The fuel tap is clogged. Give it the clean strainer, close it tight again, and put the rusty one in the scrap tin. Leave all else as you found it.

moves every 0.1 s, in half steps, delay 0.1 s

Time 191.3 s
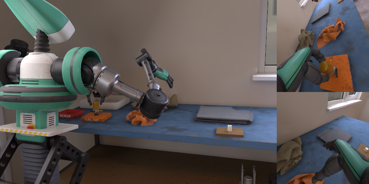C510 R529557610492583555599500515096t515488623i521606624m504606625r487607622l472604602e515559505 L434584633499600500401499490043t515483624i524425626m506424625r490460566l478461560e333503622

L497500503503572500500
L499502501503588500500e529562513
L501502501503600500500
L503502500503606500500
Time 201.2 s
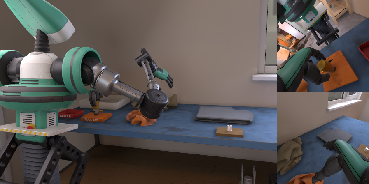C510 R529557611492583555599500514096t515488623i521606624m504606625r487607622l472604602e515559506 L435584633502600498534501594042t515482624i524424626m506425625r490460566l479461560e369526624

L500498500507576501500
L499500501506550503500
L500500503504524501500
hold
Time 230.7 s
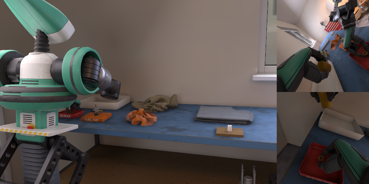C510 R390603654471595515547500588005t514532624i516558625m507545563r490543556l478541551e465555579 L387565688553585498428546553028t515473624i523432625m506429625r490457556l478459551e330534625

hold
Rt503514496i502486495l500501500
Rt502510497i502490496
Rt501504499i501496499l501500500
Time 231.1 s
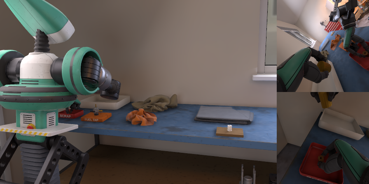C510 R390603654471595515547500588005t515532624i516558625m507545563r490543556l478542551e465555579 L387565688553585498428546553028t515473624i523432625m506429625r490457556l478459551e330534625

Rt499500500i500501500l500499500
Rt500499500
Rt500498500i500502500
Rt500498500i499502500
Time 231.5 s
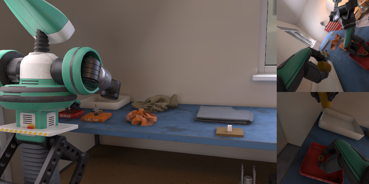C510 R390603654471595515547500588007t514530625i516560626m507545563r490543556l478541551e465555579 L387565688553585498428546553028t515473624i523432625m506429625r490457556l478459551e330534625

Rt500494500i499507500m500500502r500499501l501500501
Rt500490500i499512500m500501504r500499502
R500498500t501487500i500514500m500499505r500498506l501498505
Rt501492500m500498507r500499504l500499504
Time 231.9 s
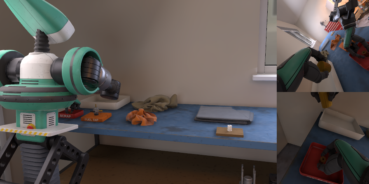C510 R390604654471595515547500588017t514524625i515567626m507545565r490542557l478541552e465555579 L387565688553585498428546553028t515473624i523432625m506429625r490457556l478459551e330534625

Rm500498507r500497504l501498504
Rt500499500r500498503l501499503
Rr500499503
Rl500500502
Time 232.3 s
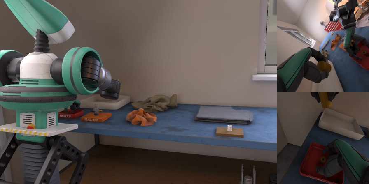C510 R390603654471595515547500588028t515517625i515577626m507543573r490540562l479539556e465555580 L387565688553585498428546553028t515473624i523432625m506429625r490457556l478459551e330534625

Rr500501502
Rl500500501
R500498500l500500501
R501490499r500500501
R501480499
R503464497
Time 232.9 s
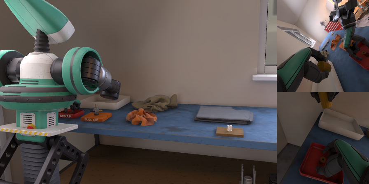C510 R390603654471595515547500588029t515516625i515577626m507543574r490540565l479539559e465555580 L387565688553585498428546553028t515473624i523432625m506429625r490457556l478459551e330534625

R506448497
R514428491500504500500e516470507
R525414485499506499500e523462508
R540404481498510496500e531460505
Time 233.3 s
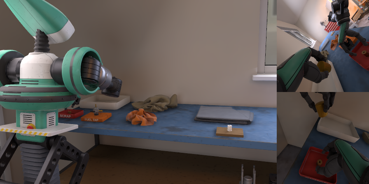C510 R391593653471595516548500588029t515516625i515577626m507543574r490540566l479539559e467551581 L387565688553585498428546553028t515473624i523432625m506429625r490457556l478459551e330534625

R554406474498512496500e537466502
R571422471498516496500e548472493
R588444468497520497500e556480484
R605468465498524496500e566490471
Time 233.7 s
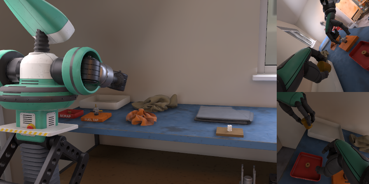C510 R402574649475595518556499583029t515516625i515577626m507543574r490540566l479539559e475544581 L387565688553585498428546553028t515473624i523432625m506429625r490457556l478459551e330534625

R616486461497526494500e571500463
R622498461497528494500e574504454
R623502460498528496500e574504448
R623502457500528494500e572500441
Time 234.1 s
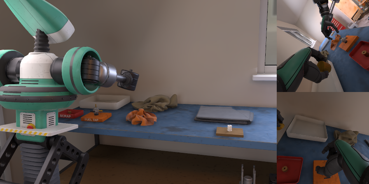C510 R426569641481596521570498572029t515516625i515577626m507543574r490540566l479539559e490543573 L387565688553585498428546553028t515473624i523432625m506429625r490457556l478459551e330534625

R623500454500530494500e568500437
R623500454500530494500e565498432
R622502453500530497500e562496426
R623502451501528496500e560494419
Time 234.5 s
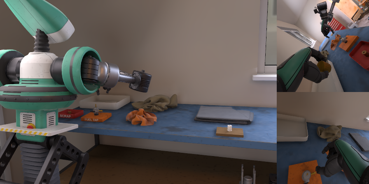C510 R451569632489596525583495556029t515516625i515577626m507543574r490540566l479539559e504543560 L387565688553585498428546553028t515473624i523432625m506429625r490457556l478459551e330533625

R622502450501528496500e554492414
R620500449503528497500e547490410
R616498447503528497500e541482407
R616502445503528497500e534478406
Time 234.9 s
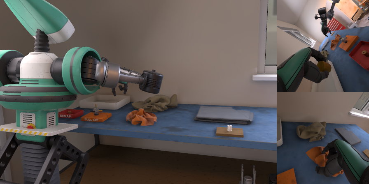C510 R477569622496596528592492538029t515516625i515577626m507543574r490540566l479539559e516542542 L387565688553585498428546553028t515473624i523432625m506429625r490457556l478459551e330533625

R617500446506528497500e527472404
R616500445506530497500
R614498443506528497500
R613500442507528498500
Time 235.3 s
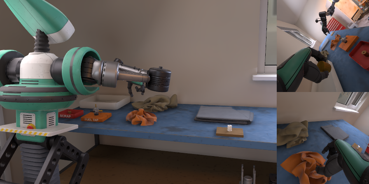C510 R499570612503595531597490521029t515516625i515577626m507543574r490540566l479539559e522536521 L387565688553585498428546553028t515473624i523432625m506429625r490457556l478459551e330534625

R614500440507528498500
R614500437507528498500
R613500436508526500500
R610500436508526500500
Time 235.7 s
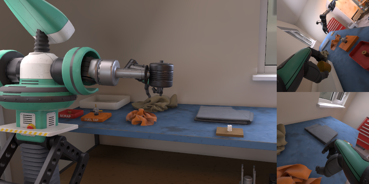C510 R526570598512593534599488498029t515516625i515577626m507543574r490540566l479539559e522529501 L387565688553585498428546553028t515473624i523432625m506429625r490457556l478459551e330534625

R610500436508528500500
R610500433508528500500
R610500433511526500500
R610500431511526500500e479478455
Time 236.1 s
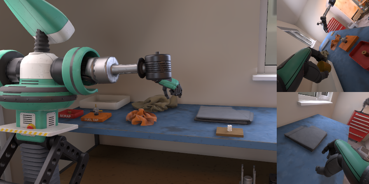C510 R547570587518591537597488480029t515516625i515577626m507543574r490540566l479539559e518520488 L387565688553585498428546553028t515473624i523432625m506429625r490457556l478459551e330534625

R608500429511526500500
R608498429513526501500
R606502426513526501500
R604502428513524501500
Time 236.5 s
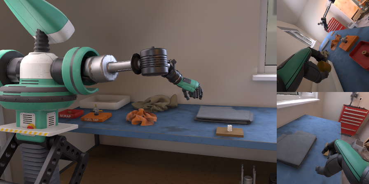C510 R573569570526588541591492459029t515516625i515577626m507543574r490540566l479539559e514516480 L387565688553585498428546553028t515473624i523432625m506429625r490457556l478459551e330534625

R600506429511524500500
R593524437511522500500
R581544447510518501500
R564564461507514501500
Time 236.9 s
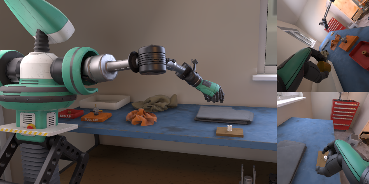C510 R592571557532584543584496446029t515516625i515577626m507543574r490540566l479539559e513515478 L387565688553585498428546553028t515473624i523432625m506429625r490457556l478459551e330534625

R547570473506512500500
R531558485504508498500
R515540493503504500500
R506522497
